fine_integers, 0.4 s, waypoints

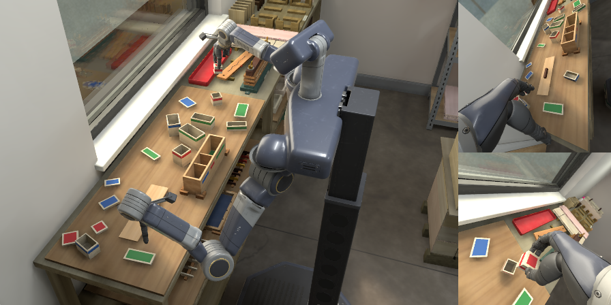R 562 -637 1026, 3 10 -99, 48 -87 -7, 31, tips 15 23 124, 24 69 125, 6 70 125, -10 43 56, -22 42 51. L 442 359 1031, 0 0 -100, -64 76 0, 96, tips 15 12 123, 21 -106 124, 4 -106 125, -13 -107 122, -28 -104 102. Base. Camera -139 1165 2117, 26 -72 -64, -94 -33 -2
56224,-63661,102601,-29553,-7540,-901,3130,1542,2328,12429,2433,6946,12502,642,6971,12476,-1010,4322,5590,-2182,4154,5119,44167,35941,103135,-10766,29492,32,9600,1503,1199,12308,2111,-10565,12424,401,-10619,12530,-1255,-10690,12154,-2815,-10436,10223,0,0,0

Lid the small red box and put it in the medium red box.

57284,-63307,93679,-28962,-8715,-1040,1634,1701,4496,11828,2310,5886,12232,534,5903,12197,-1022,4350,5566,-2113,4067,5202,44181,35929,103140,-10768,29496,26,9600,1501,1198,12309,2112,-10565,12424,400,-10618,12530,-1257,-10691,12154,-2817,-10436,10223,-1,8,-1
